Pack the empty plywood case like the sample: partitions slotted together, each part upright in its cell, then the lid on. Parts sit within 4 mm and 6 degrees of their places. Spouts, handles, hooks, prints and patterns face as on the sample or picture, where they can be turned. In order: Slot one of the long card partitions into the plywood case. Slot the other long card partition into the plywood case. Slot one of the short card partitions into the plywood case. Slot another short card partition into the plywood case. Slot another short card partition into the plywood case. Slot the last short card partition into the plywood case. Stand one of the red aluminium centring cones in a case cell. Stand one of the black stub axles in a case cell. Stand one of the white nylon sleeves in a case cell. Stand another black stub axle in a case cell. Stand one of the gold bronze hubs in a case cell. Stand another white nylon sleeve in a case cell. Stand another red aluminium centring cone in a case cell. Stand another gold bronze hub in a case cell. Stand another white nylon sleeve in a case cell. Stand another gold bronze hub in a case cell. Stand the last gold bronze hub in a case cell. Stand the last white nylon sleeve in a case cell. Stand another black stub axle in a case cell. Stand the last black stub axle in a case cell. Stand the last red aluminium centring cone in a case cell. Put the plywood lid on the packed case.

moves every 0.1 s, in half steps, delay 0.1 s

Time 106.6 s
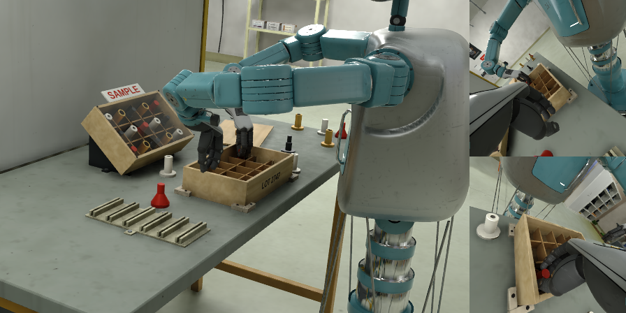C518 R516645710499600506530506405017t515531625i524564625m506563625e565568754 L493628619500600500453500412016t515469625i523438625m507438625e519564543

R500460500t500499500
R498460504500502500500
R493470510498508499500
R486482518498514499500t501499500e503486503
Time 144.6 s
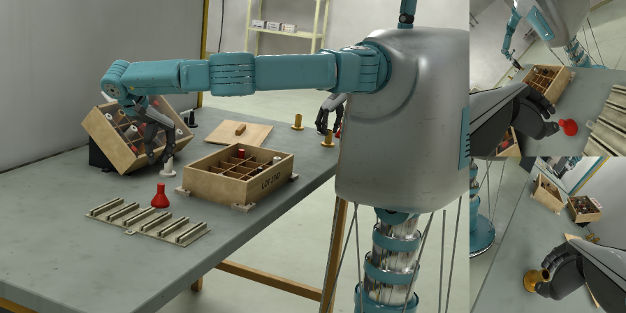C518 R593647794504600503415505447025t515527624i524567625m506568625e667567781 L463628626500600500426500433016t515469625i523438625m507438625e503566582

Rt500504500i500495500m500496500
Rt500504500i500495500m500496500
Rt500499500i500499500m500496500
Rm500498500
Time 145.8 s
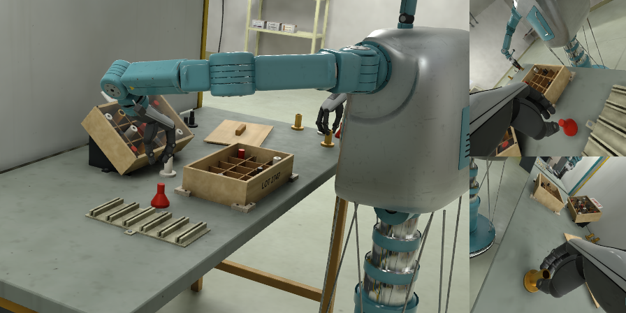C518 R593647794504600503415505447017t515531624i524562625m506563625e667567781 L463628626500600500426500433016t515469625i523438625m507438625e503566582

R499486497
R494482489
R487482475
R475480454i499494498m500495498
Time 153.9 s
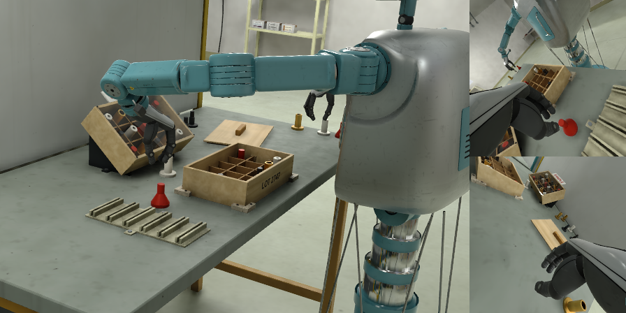C518 R586638811500600499401500489028t515526624i523568625m507568625e666566781 L463628626500600500426500433016t515469625i523438625m507438625e503566582

R536504591503508499500e473506506
R528502574502508501500e473510507
R520506553500506500500e476512505
R512510532
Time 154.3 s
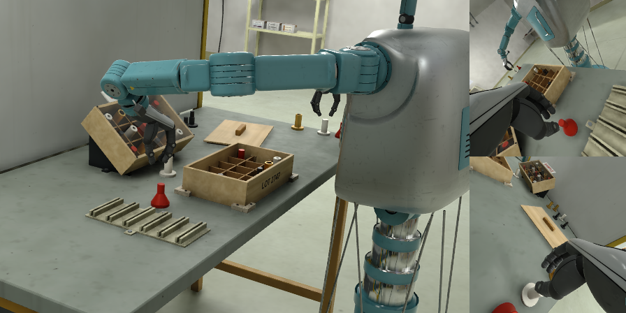C518 R594639828499600499400499495028t515526624i523568625m507568625e661568782 L463628626500600500426500433016t515469625i523438625m507438625e503566582

R505510513
hold
R500502500
hold
hold
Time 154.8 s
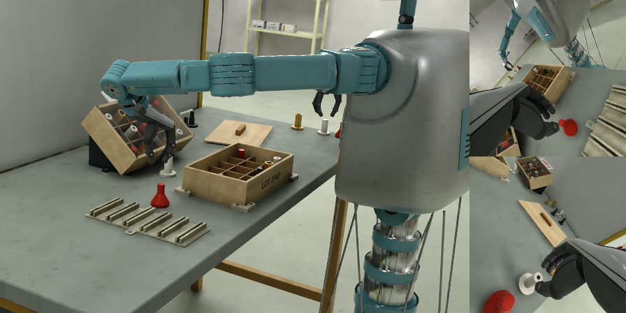C518 R595640831500600500400500496028t515526624i523568625m507568625e659569782 L463628626500600500426500433016t515469625i523438625m507438625e503566582

R500514500500502500500
R500526500
R498530499
R498526499503500499500
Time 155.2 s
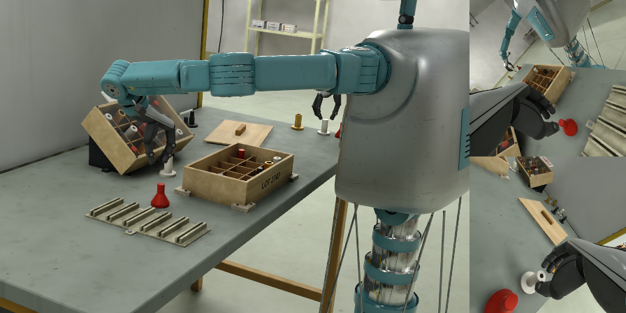C518 R595645831500600499400500497028t515526624i523568625m507568625e658571782 L463628626500600500426500433016t515469625i523438625m507438625e503566582

R500516500
hold
hold
Rt500503500i500497500m500498500
Rt500505500i500495500m500495500
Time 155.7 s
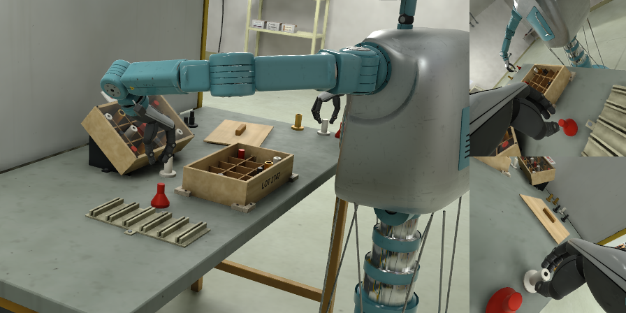C518 R595647831500600501400500497027t515526624i523568625m507568625e658572782 L463628626500600500426500433016t515469625i523438625m507438625e503566582

Rt500505500i500495500
Rt500505500i500495500m500495500
Rt500504500i500495500m500495500
Rt500499500i500499500m500495500
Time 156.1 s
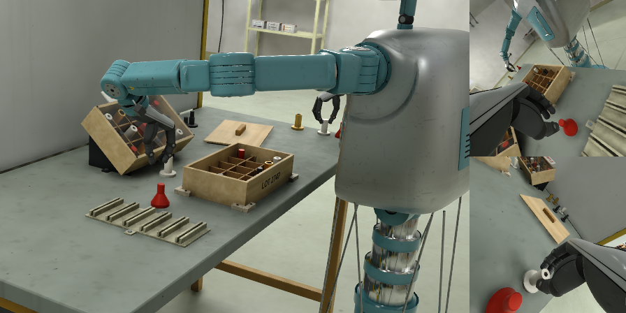C518 R595647831500600501400500497017t515530625i524563626m507562625e658572782 L463628626500600500426500433016t515469625i523438625m507438625e503566582

Rt501503499i500498499m500500499
Rt501508498i500497499m500499499
hold
hold
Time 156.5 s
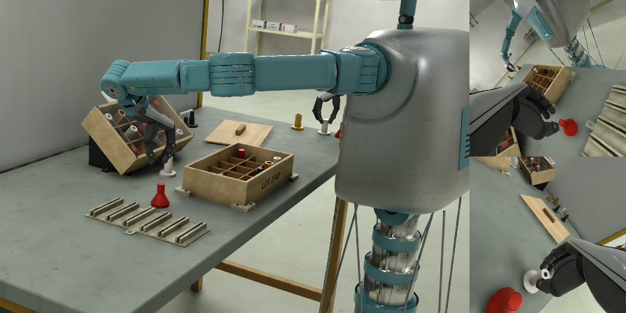C518 R595647831500600501400500497016t515531624i524562626m507562625e658572782 L463628626500600500426500433016t515469625i523438625m507438625e503566582

R500492500i499496499m500497499
R498484499
R493482486
R485484469
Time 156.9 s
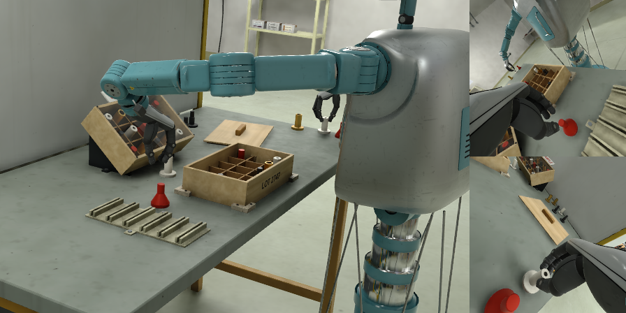C518 R594644830500600501400500497015t515532624i524562626m507562625e659570782 L463628626500600500426500433016t515469625i523438625m507438625e503566582

R472484446t501507498
R463486426i499495499e527474494
R456484412t501508498e516472498
R453482405i499495498m499496498
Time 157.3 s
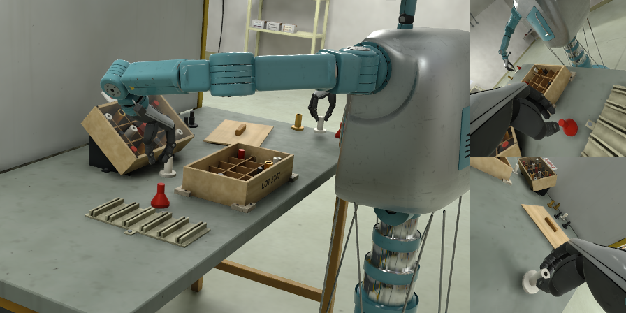C518 R586641815500600501400500497015t515532624i524562626m507562625e664565781 L463628626500600500426500433016t515469625i523438625m507438625e503566582

R452484402
R452484402497500501500
R452482402t501509498m500497499
R452482402
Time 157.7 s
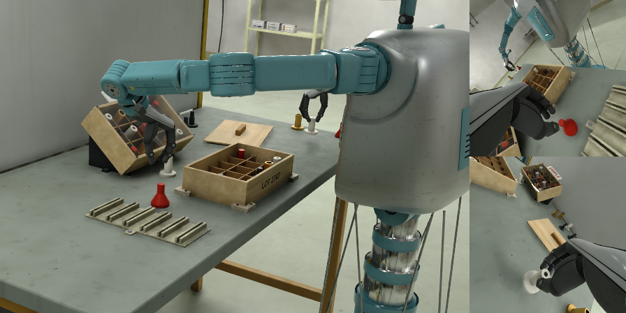C518 R576637794500600501400500497015t515532624i524562625m506561625e664561782 L463628626500600500426500433016t515469625i523438625m507438625e503566582

R449482403
R451484404
R451484404
R452484402
